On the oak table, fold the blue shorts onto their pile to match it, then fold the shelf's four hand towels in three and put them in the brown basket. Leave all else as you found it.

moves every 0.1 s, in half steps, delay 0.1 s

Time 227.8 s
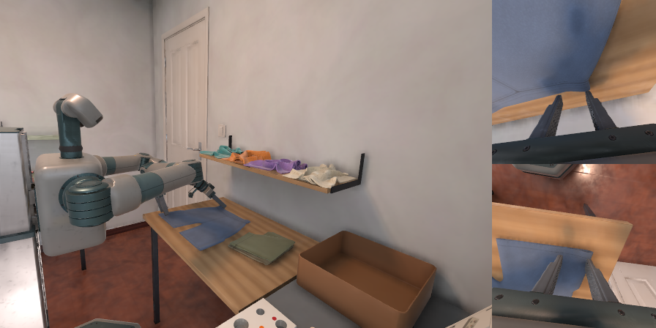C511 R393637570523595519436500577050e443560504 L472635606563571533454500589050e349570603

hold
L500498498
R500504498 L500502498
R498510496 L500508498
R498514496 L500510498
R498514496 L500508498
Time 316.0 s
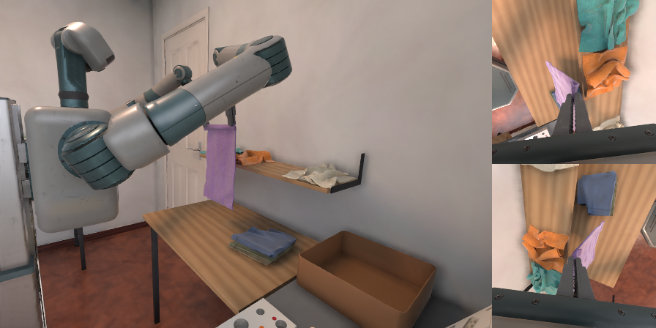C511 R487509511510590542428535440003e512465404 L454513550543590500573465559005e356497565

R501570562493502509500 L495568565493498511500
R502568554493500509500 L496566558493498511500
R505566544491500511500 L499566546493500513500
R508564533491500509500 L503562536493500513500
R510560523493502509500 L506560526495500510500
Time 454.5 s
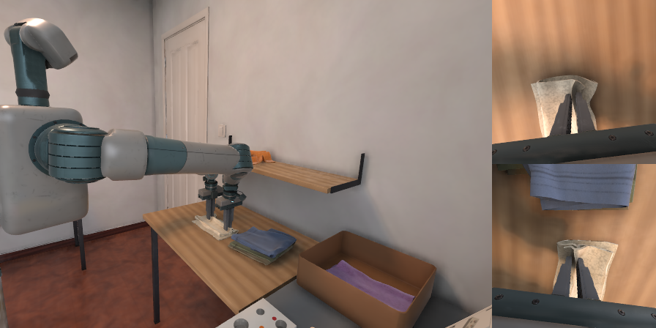C511 R484637529496599510423504436012e494534445 L458638561498600508577496564009e381543533

R491470493502500498500 L489470493
R491470491 L489472493
R493474492 L489474493502500498497
R494480494 L492480495
hold
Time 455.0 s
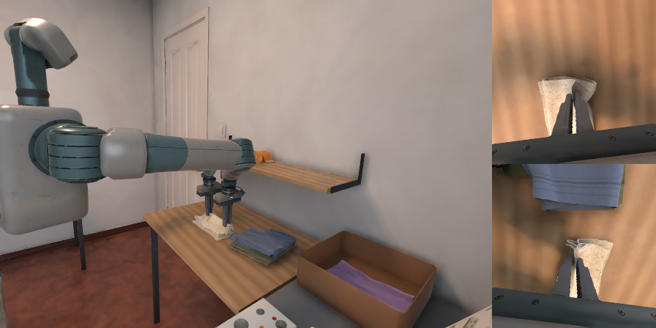C511 R483632528497599511423505436011e496530443 L456632560499600509577495564007e377538537

hold
hold
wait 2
R504510502 L504510502498500502500
R508522505 L508520505
R511528509 L513528507498500502500
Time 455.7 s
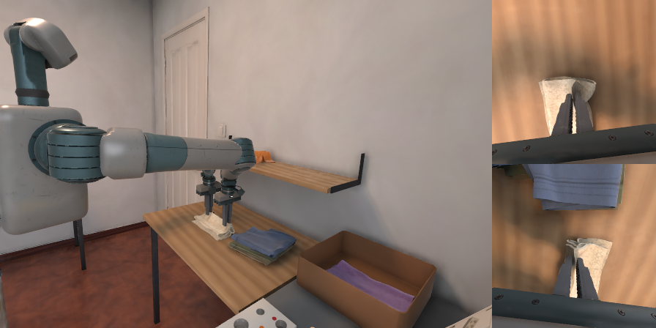C511 R483632528497599511423505436011e496529443 L456632560499600508577495564007e377538537

R511526509500500502500 L511526509
R509520507 L509520507500500502500
R506514504500500500500 L504514506500500500517
hold
hold
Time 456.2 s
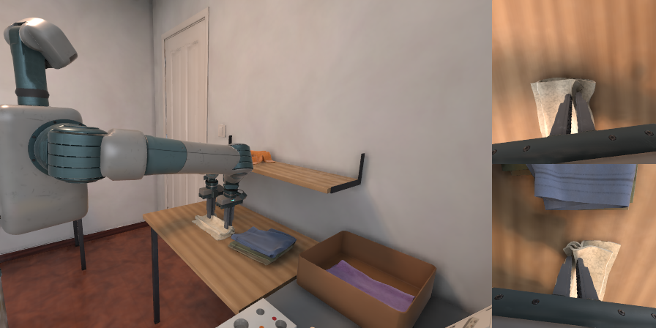C511 R485636530496599511423504436011e494534445 L459637562498600507577497564023e382543532

R502508498
L500498498500500500521
hold
L498496498500500500508
L496492500
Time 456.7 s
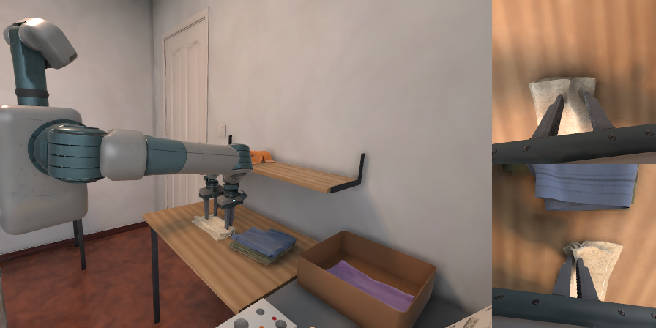C511 R485637530496599511423504436011e494534445 L459637562498600507577497564053e383543532

L492484501500500500508
L490478501
L488476501
R498498498 L486484505
L484494507
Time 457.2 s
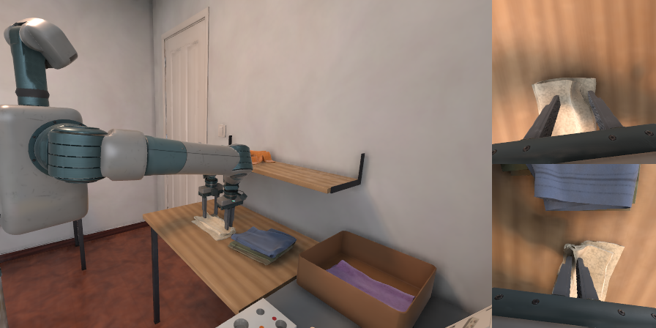C511 R485637530496599511423504436011e494535445 L458634562498600507577497564061e381542534

L486500507
L492500503
hold
hold
hold
R498502498 L498506502502500500500
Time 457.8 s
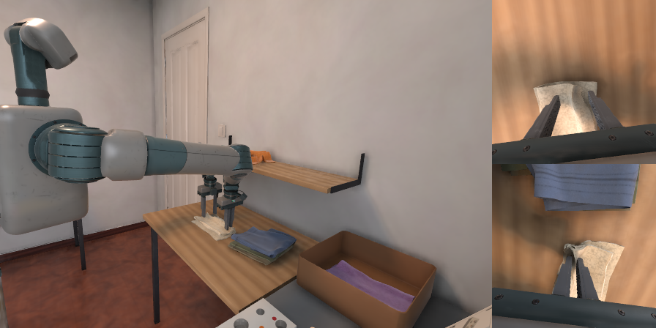C511 R485637530496599511423504436011e494535445 L456634564498600507577497564061e379541535

R498504500 L500516504
R498506500 L502526506
R498506500 L502528504
L500524504
R498504498 L500520500
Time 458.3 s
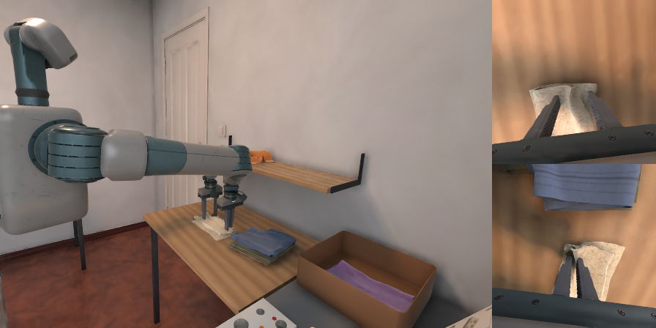C511 R485638530496599511423504436011e493535445 L457639565498600507577497564061e381544533

L498516500
R498506498 L498510500
R498506500 L498508500
R498506500 L498506500
R498506500
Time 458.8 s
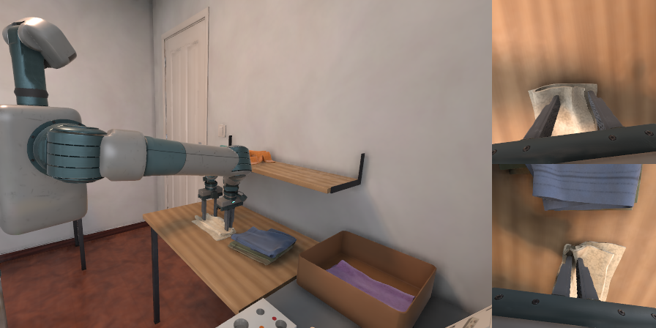C511 R485639530496599511423504436011e493536446 L457639565497600507577498564061e383546531

R496506498
R492506495 L492508495
R485506489 L487508489500500500500
R481506483498500502500 L481506485498500502500
R476506480 L477506482
R476506480 L476508480498500502500
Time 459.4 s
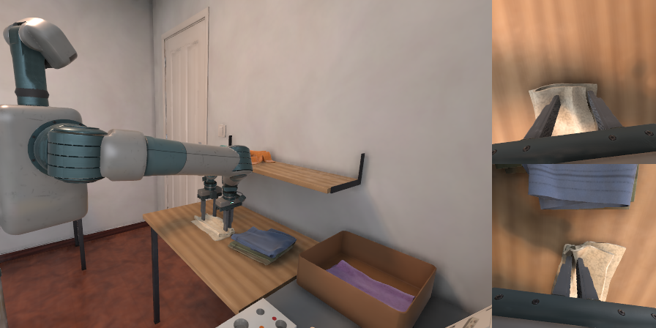C511 R484639529496599511423504436011e494536445 L455639564497600507577498564061e381545533

R476508480 L474508480498500504500
R476508480 L477508482496500504500
R476508480 L477508482496500504500
R476508480 L477508482
R476508480 L476506480496500504500
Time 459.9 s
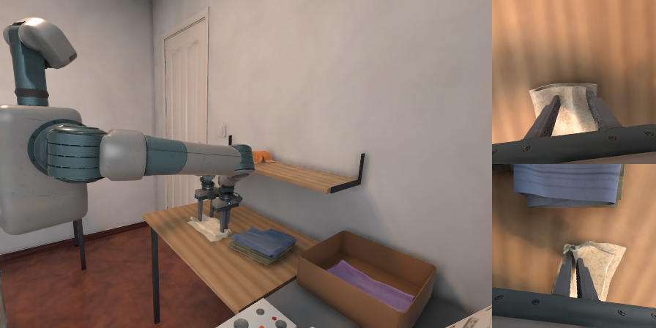C511 R480639526496599511423504437011e495535443 L451639560494600505577502564061e378545535

R476508478 L474508480
R476508480 L477508482496500504497
R483508483 L481506485
L487506491498500502497
R493508492 L492508495498500502500
